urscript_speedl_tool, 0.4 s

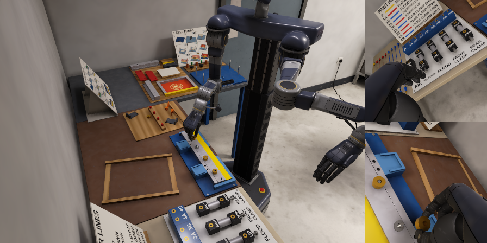R 50 911 1074, 0 100 0, -60 0 -80, 9, tips 15 30 124, 16 64 125, 7 45 63, -10 43 56, -22 42 51. L 530 740 676, 0 100 0, 91 0 42, 96, tips 15 12 123, 21 -106 124, 4 -106 125, -13 -107 122, -28 -104 102. Base. Camera 1014, -1 60 80, 100 1 0

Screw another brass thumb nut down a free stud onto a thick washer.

speedl(in_tool([0.044, -0.006, 0.059, 0.00, 0.00, 0.00]), a=5) # right
rq_move(255) # right
set_thumb([0.000, 0.000, 0.000]) # right
set_index([0.000, 0.000, 0.000]) # right
set_middle([0.000, 0.000, 0.000]) # right
set_ring([0.000, 0.000, 0.000]) # right
set_little([0.000, 0.000, 0.000]) # right
speedl(in_tool([0.000, 0.000, 0.000, 0.00, 0.00, 0.00]), a=5) # left
rq_move(0) # left
set_thumb([0.000, 0.000, 0.000]) # left
set_index([0.000, 0.000, 0.000]) # left
set_middle([0.000, 0.000, 0.000]) # left
set_ring([0.000, 0.000, 0.000]) # left
set_little([0.000, 0.000, 0.000]) # left
set_base([0.000, 0.000, 0.000])
